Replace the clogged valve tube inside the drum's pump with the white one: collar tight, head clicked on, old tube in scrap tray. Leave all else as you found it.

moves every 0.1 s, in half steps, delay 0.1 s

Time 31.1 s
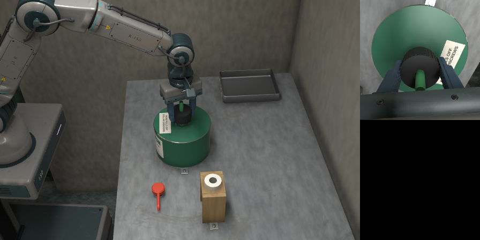C542 R495712485500600500418500443054e415617476

R500496500502380499500
R500496500502380499500
R499494498502380499500
R499494498502380499500e502504463
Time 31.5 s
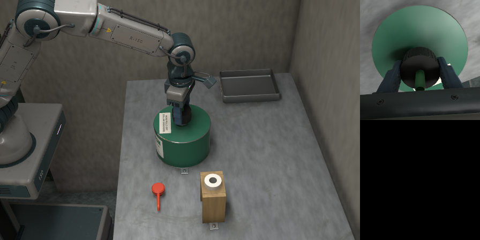C542 R495712485500600499487499401054e416618471

R499494498503380501500
R499492498503380501500
R499492498503380501500
R500492496503380501500
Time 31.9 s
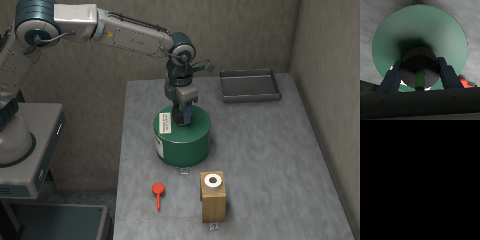C542 R495712485500600499565499424054e416619464

R500492496503380501500
R500492496503380501500
R500492496501380502500
R500492496501380502500e508520457
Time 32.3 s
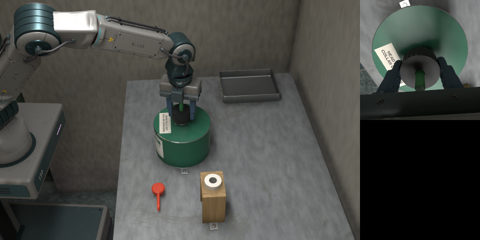C542 R495712485501600499600499507054e417621458

R501492494501380502500
R501492494501380502500
R501492494501380502500
R501492494501382502500
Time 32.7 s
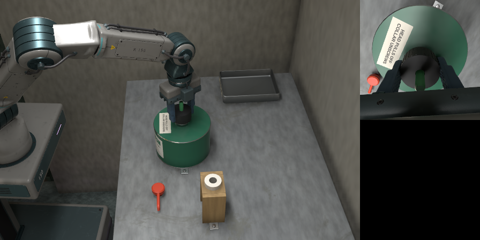C542 R494712485501600500562500579054e418625450

R501492494499382503500
R504492495499406503500
R502500496501448502500
R501502497500484500500
